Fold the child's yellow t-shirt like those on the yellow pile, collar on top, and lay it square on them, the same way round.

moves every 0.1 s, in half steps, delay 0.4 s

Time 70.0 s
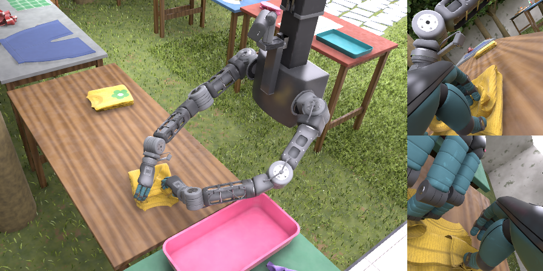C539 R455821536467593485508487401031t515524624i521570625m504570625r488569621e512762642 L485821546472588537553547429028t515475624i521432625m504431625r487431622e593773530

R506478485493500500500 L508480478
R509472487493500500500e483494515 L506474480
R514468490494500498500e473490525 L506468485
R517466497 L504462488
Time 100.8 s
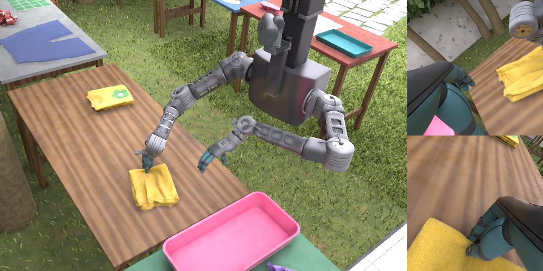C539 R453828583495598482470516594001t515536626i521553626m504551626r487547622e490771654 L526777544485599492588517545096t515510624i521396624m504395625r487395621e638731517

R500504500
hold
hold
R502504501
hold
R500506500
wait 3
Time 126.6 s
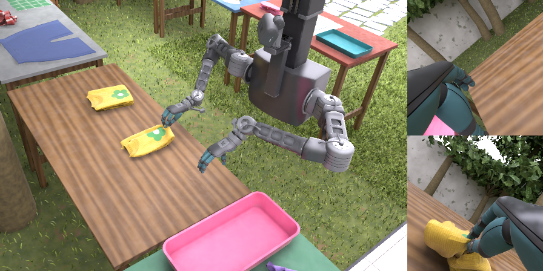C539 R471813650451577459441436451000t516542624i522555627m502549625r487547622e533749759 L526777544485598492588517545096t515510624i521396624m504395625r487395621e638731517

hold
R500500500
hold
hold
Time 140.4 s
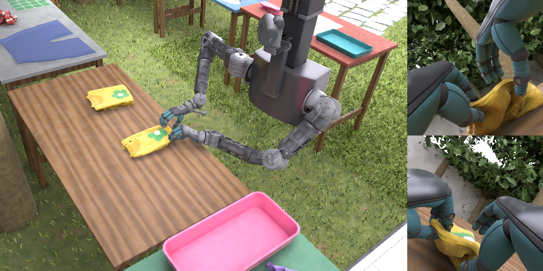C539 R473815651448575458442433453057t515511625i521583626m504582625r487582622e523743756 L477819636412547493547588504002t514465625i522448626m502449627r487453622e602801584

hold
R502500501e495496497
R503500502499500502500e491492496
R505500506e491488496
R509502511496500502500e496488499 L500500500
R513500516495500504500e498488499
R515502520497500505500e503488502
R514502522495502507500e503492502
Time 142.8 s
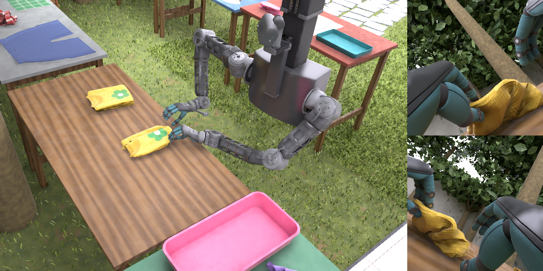C539 R474819669435558451453419465055t515512624i521582625m504582625r488582622e513736751 L477819636412547493547588504002t514465625i522448626m502449627r487453622e602801584

hold
R497500498497500501500t500505500i500495500m500495500r500495500
R492502494496502499500e481504489
R484506489491502496500i500495500m500495500r500495500e468508476
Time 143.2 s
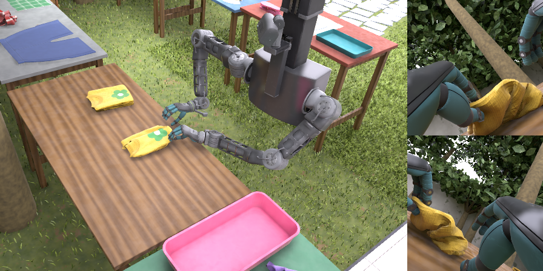C539 R473820670435558451454418465055t515512624i521582625m504582625r488582622e511736749 L477819636412547493547588504002t514465625i522448626m502449627r487453622e602801584

R478510482486502495500t500501500i500499500m499500500r500497500e461514468
R473510479483504496500t500508499i500495500m500498500e459520464
R471510478482504495500t500502500i500499500e462522464
R469508478482504495500t500508499i500495499m500497500
R469508478485504494500t500498500i500501500m500499500
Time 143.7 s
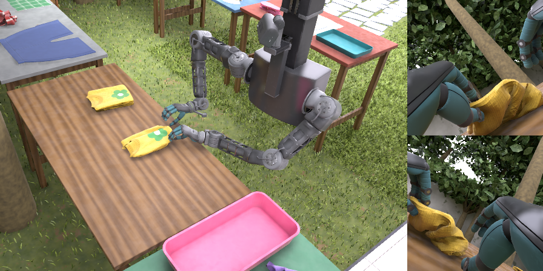C539 R471820669435556449453418469047t515516625i521577625m504577625r488578622e508737747 L477819636412547493547588504002t514465625i522448626m502449627r487453622e602801584

R470506477488506496500
R470504477491506496500m500501500
R471502478492504497500
R474502482494504498500
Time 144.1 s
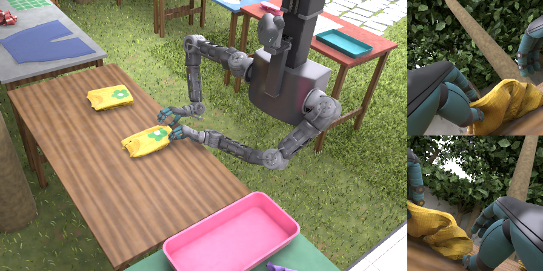C539 R466822664436552444449416480040t515520624i521574625m504575625r488576622e500741740 L477819636412547493547588504002t514465625i522448626m502449627r487453622e602801584

R480502486496504499500
R487502491497502498500
hold
hold
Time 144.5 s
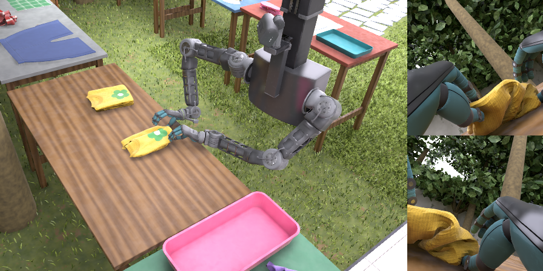C539 R459823660435549442447416489042t515519624i521575625m504575625r488576622e496744735 L477819636412547493547588504002t514465625i522448626m502449627r487453622e602801584

R500500500
Rt500500501
hold
hold
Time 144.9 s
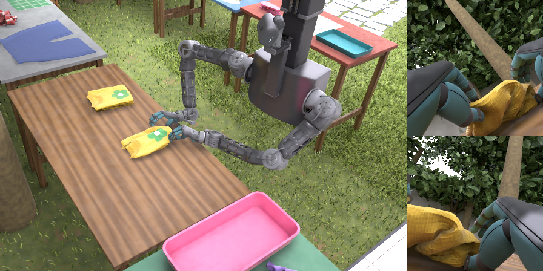C539 R456823658435548441446416492042t515518624i521575625m504576625r488576622e495745733 L477819636412547493547588504002t514465625i522448626m502449627r487453622e602801584

hold
Rt500500499
hold
Rt500499499
R503500502
R507500505503500499500
R512500508507500497500
R515498510508498496500
R520498514511498495500
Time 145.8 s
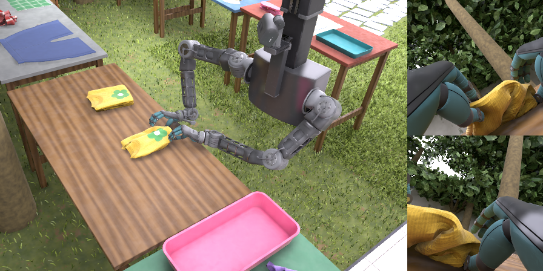C539 R456823658435548442446416492042t515519624i521575625m504576625r488576622e495745733 L477819636412547493547588504002t514465625i522448626m502449627r487453622e602801584

R521498515512496496500
R520496514513496495500
R515494510516496491500e522474528
R509492504519496486500e527464531
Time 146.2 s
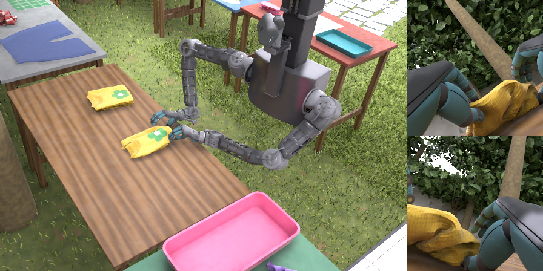C539 R458823659436551443444418488043t515518624i521575625m504576625r488576622e496744736 L477819636412547494547588504002t514465625i522448626m502449627r487453622e602801584

R504490501524494480500e539456534
R501484498526494477500
R502480501529494476500
R501478498530494474500
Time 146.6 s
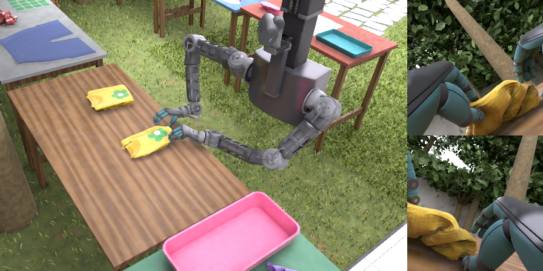C539 R462823662439559447441422479043t515518624i521575625m504576625r488576622e501739741 L477819636412547494547588504002t514465625i522448626m502449627r487453622e602801584

R499480497528494473500
R499482494525494474500
R496486495524496475500
R495488494526496477500
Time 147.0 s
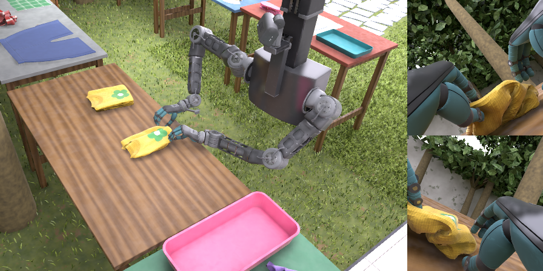C539 R463821662452577458431437464043t515518624i521575625m504576625r488576622e510730749 L477819636412547493547588503002t514465625i522448626m502449627r487453622e602800584

R493490493524496475500
R494490491522496479500
R493492493521498480500
R493496493517500482500
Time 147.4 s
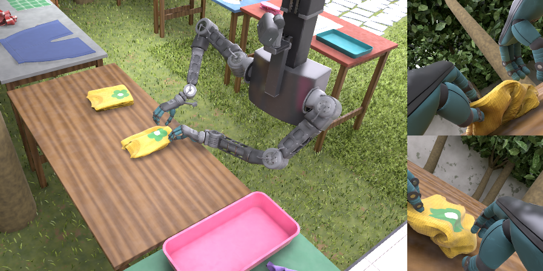C539 R464818662469591472423459451043t515518624i521575625m504576625r488576622e516723752 L477819636412547493547588504002t514465625i522448626m502449627r487453622e602800584

R495498494512500486500
R496498495508498491500
hold
hold
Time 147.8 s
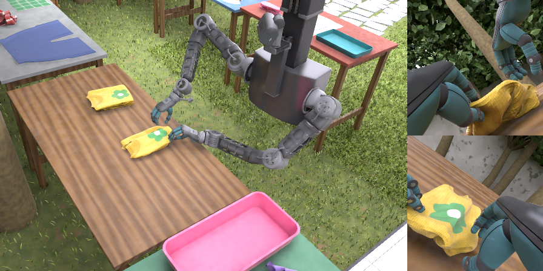C539 R463816661484598487420480444043t515518624i521575625m504576625r488576622e513716748 L477819636412547493547588504002t514465625i522448626m502449627r487453622e602800584

hold
R500500500
hold
hold
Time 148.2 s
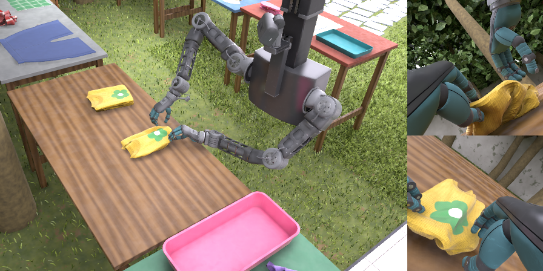C539 R462816660491599494419489442043t515518624i521575625m504576625r488576622e510713745 L477819636412547493547588504002t514465625i522448626m502449627r487453622e602800584

R500502500501500498500
R500506500
R498512499
R497518498501500498500
R495520497
R493522495
R490520493
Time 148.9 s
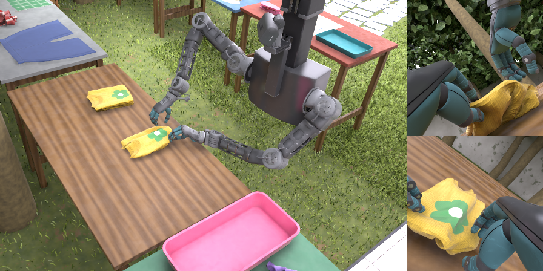C539 R462816660492600494419490442043t515518624i521575625m504576625r488576622e510714745 L477819636412547493547588504002t514465625i522448626m502449627r487453622e602800584

R490520493
R490520493
R492520494
R495520497
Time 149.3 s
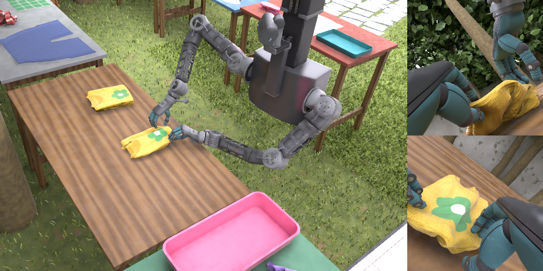C539 R461820660493600494419491442043t515518624i521575625m504576625r488576622e507717744 L477819636412547493547588504002t514465625i522448626m502449627r487453622e602800584

R497520498
R499514497
R500508500
R500504500
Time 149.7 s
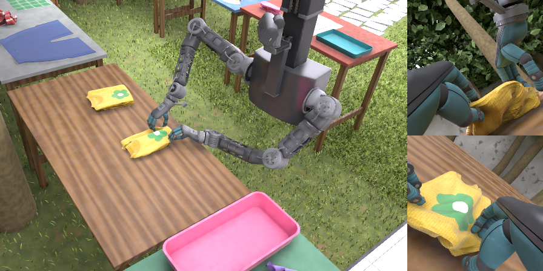C539 R459825658493600494419491442043t515518624i521575625m504576625r488576622e504721743 L477819636412547493547588504002t514465625i522448626m502449627r487453622e602800584

hold
R500502500
hold
Rm500500501
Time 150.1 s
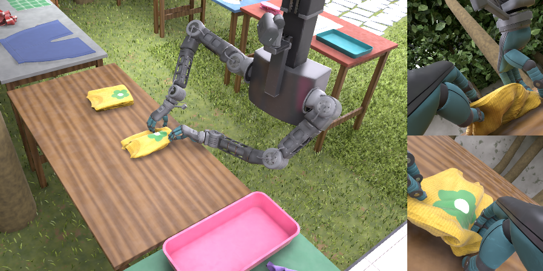C539 R459827658493600494419491442043t515518624i521575625m504575625r488576622e503723742 L477819636412547493547588504002t514465625i522448626m502449627r487453622e602800584

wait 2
R502502501498502503500t500504500i500495500m500495500r500495500
R502504501494502508500m500494500
R502504501494500508500i500495500r500494500
R503502499497498505500t500503501i500495500m500494500r500494500
R503502502498500503500t500503501i500495500m500494500r500494500
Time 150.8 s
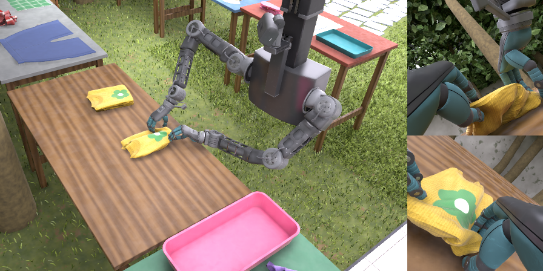C539 R459828658492600494419490442042t515518624i521575625m504575626r488576622e503723742 L477819636412547493547588504002t514465625i522448626m502449627r487453622e602800584

R502502501498500503500t500504500i500495500m500494500r500494500
R502502501498500503500t500505500i500494500m500494500r500494500
R502504501498500503500t500506500i500494500m500494500r500494500
R502502501497500505500t500505500i500494500m500494500r500494500
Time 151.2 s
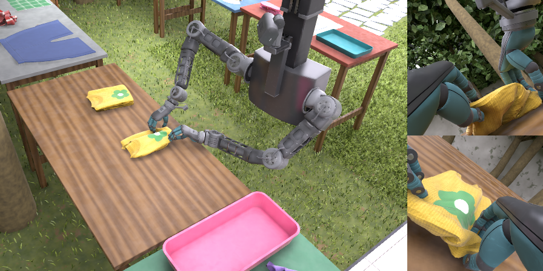C539 R459828658487599491419484443032t515522624i521569626m504568626r488568622e504724743 L477819636412547493547588504002t514465625i522448626m502449627r487453622e602800584

R503504502495500507500t500506500i500493500m500494500r500494500
R503504502494500508500t500506499i500493499m500493499r500494500
R504504501493500507500t500506500i500492499m500493499r500494500
R503504502492500509500t500506500i500492499m500493499r500494500
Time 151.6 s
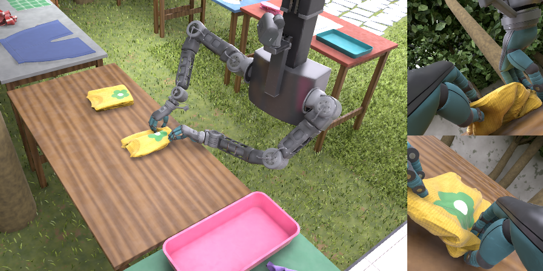C539 R459828658484598489420481443021t515527625i521563626m504562626r488561622e504724743 L477819636412547493547588504002t514465625i522448626m502449627r487453622e602800584

R503504502493500510500t500506500m500494500r500494499
R504506501493500510500t500508499i500493499m500493499r500494499
R504506501494500508500t500503499i499492499m500493499
R503506502494500508500i499492498m500497498r500498500
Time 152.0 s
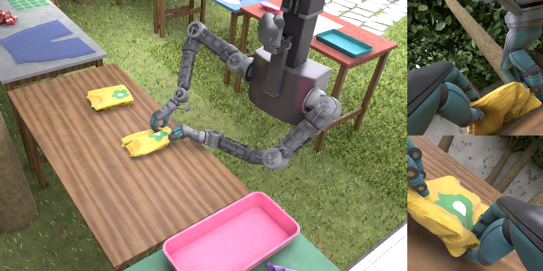C539 R459828658479596485421474444010t515532625i521557626m504556626r488554622e505725744 L477819636412547494547588504002t514465625i522448626m502449627r487453622e602800584

R502506501495500507500t502520493i498488495m501492496
Rt504536485i498481491m501488494
R502506501499500502500t507547475i498476487m502485492
Ri498476486
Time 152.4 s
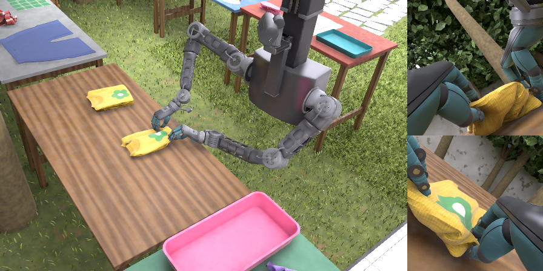C539 R459827658472594480423466446005t515533625i522554627m503553627r487547621e505726744 L477819636412547493547588504002t514465625i522448626m502449627r487453622e602800584

Ri498473486
Rt507544475m504485492
hold
hold
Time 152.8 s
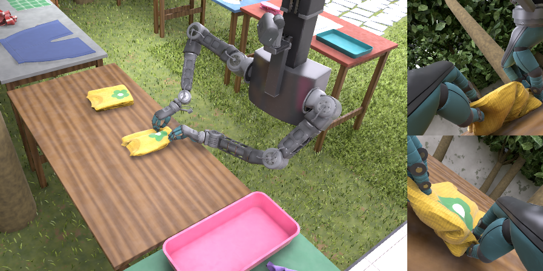C539 R459827658469593478425462446001t514536625i521553626m501551626r487547621e505727744 L477819636412547493547588504002t514465625i522448626m502449627r487453622e602801584

hold
R500500500 L501496498499500497500
R500494500499500502500 L501492498501500496500
R499486502498500503500 L499486497500500493500
